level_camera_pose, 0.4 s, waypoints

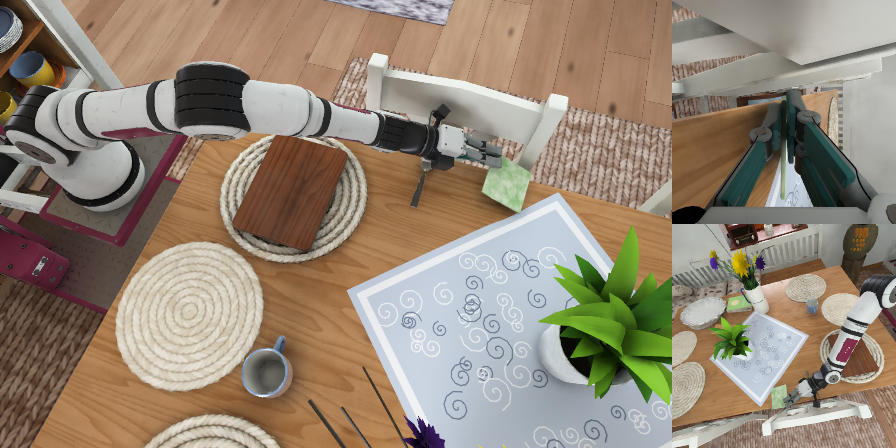R 274 806 499, 91 40 -2, 39 -89 -22, 4. Camera 1639, -6 91 40, 100 7 0
R569701375591540498539411478004

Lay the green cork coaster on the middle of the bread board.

R565696371591540498539411478000
